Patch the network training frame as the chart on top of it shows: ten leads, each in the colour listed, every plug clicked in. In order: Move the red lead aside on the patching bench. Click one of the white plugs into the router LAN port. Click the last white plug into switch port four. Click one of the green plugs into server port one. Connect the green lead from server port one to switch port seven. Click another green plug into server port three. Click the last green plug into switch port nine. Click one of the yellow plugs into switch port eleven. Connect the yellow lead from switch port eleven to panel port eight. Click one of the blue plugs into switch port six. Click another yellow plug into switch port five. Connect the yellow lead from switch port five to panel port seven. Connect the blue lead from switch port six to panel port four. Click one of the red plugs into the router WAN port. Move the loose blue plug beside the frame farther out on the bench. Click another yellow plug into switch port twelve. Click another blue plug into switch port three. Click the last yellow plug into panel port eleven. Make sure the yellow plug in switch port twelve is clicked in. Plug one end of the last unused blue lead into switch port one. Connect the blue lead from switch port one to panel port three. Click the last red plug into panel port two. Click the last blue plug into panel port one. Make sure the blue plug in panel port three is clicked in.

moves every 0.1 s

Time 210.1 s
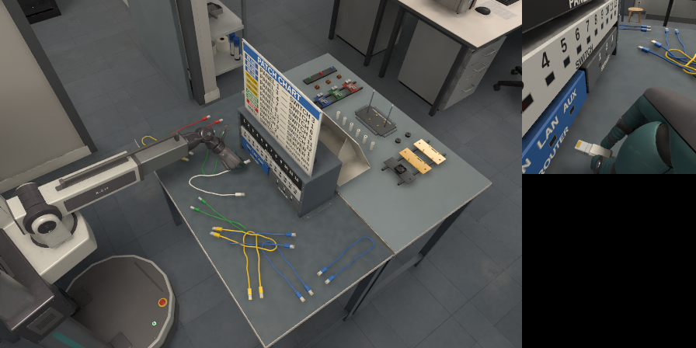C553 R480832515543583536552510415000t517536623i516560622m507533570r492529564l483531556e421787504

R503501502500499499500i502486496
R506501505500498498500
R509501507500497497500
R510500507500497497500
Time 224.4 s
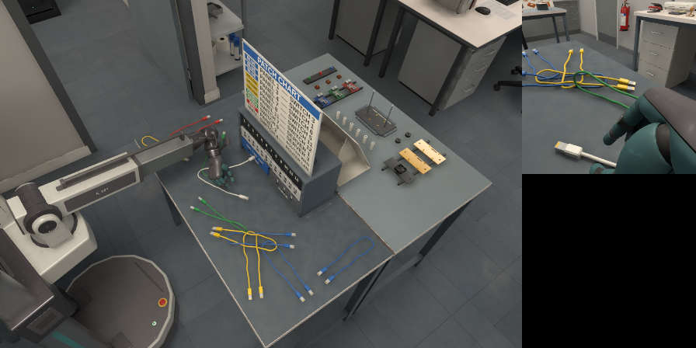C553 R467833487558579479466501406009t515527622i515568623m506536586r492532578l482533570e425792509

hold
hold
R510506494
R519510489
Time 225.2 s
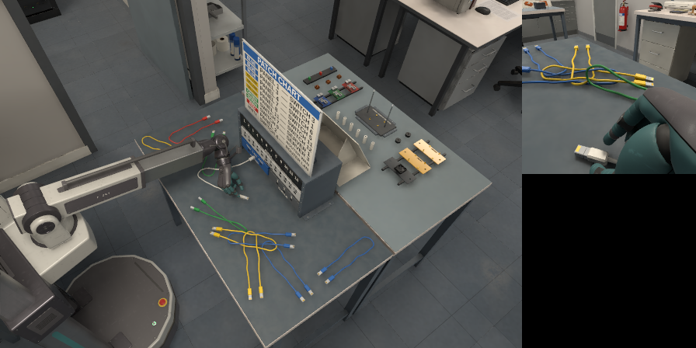C553 R477841480558579478464500407009t515527622i515568623m506536586r492532578l482533570e435798505

R506514496
R502507499
R500503500
hold
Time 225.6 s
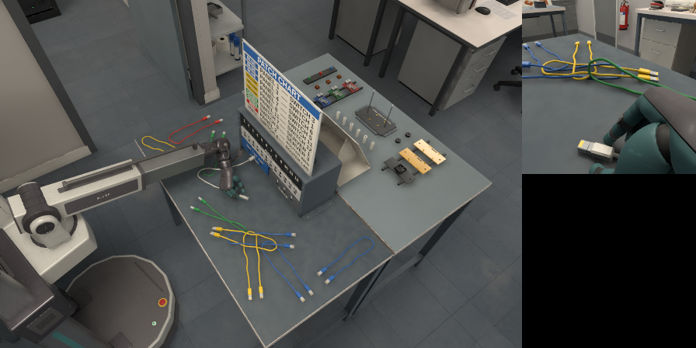C553 R478844480558579478464500407009t515528622i515568623m506536586r492532578l482533570e436802504

hold
hold
R501502500
R501503500
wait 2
Ri500497500
Rt499504500i501494499
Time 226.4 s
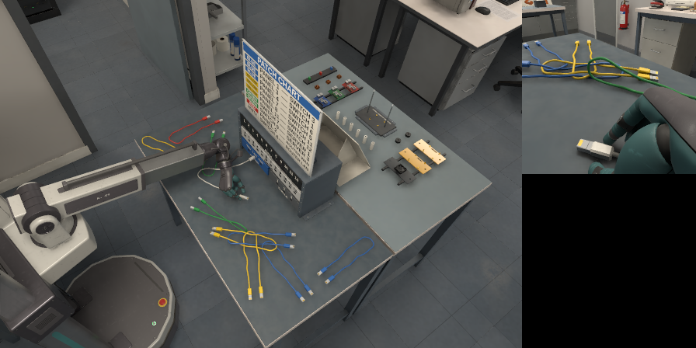C553 R478844480558579478464500407008t516528622i515566623m506536586r492532578l482533570e436802504

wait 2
Rt499505500i500501500
Ri499503501
Rt498505500
Rt498507499i500501500
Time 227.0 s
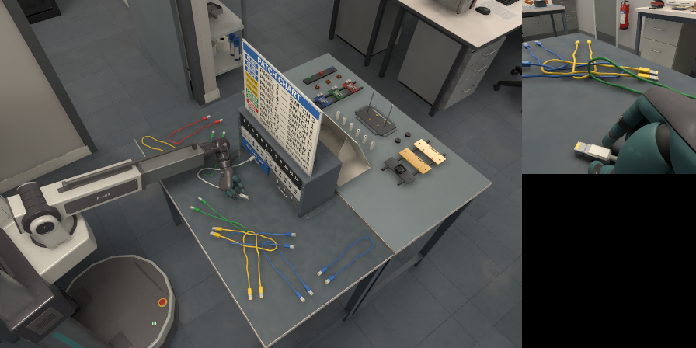C553 R478844480558579479465501406005t517531623i515564622m506536586r492532578l482533570e436802504

Ri500497499
Rt498508499i500498500
Ri500501500
hold
Rt498507499i500499500
Rt498507499i501496499
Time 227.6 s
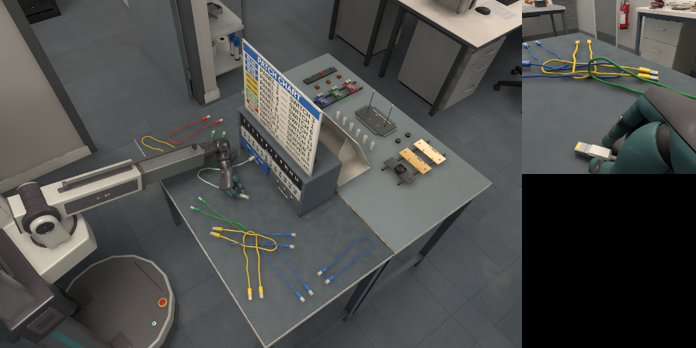C553 R478844480558578479465501406002t517533623i516564622m506536586r492532578l482533570e436802504

Rt498508499i501495499
Rt497508499i500498500
Rt498509496i500501500r500499499
Rt500521491i502488497m500499497r500499496l501499498
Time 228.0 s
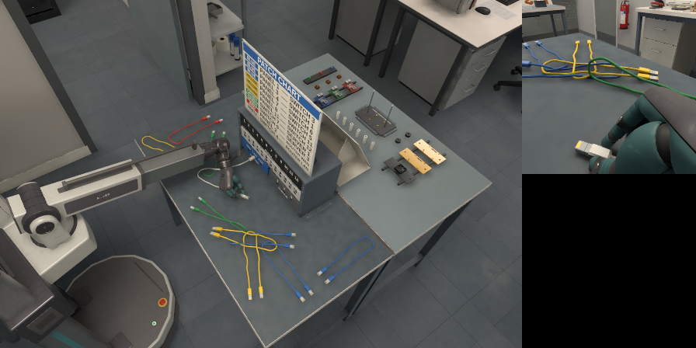C553 R478844480558578479465501406000t518536624i516562622m506536586r492532578l482533570e436802504

Rt501529484i504475491m501498496l501499496
Rt501528485i505471489m501498496r500499496
Rt501529485i504469487m500498496r500499496l502499496
R500503500i503469487m500498496r500499496l502500496
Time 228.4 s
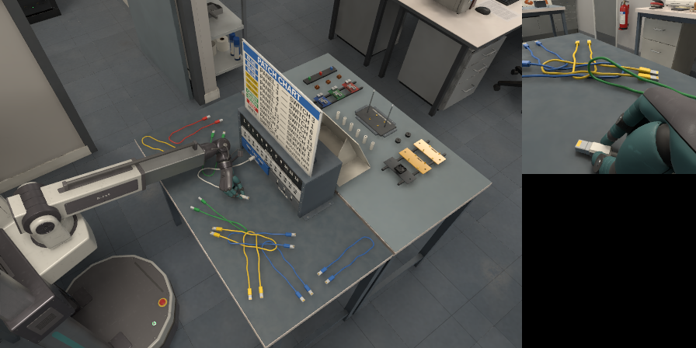C553 R478844480558579478464500407000t518539622i516562622m507534582r492530574l483531566e436802504

Rm500499496r500499496l501500496
R501499500m500499496r500499496l501499496
R501492500m500499496r500499496l500499496
R501482500t502526487i505473490m500499496r500499496
